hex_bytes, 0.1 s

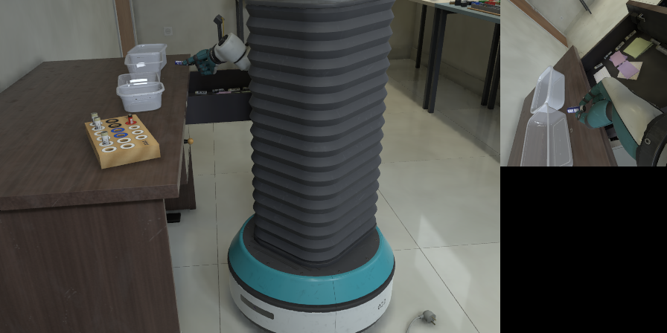R -230 365 1643, -95 26 18, 27 36 89, 3, tips 15 34 124, 16 59 126, 7 44 67, -10 41 60, -21 40 54. Base. Camera 1141, -1 42 91, 100 3 0

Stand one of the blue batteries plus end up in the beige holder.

7A87557D473C85EA14FFF800800800800800800800800800800800800800800800800800800
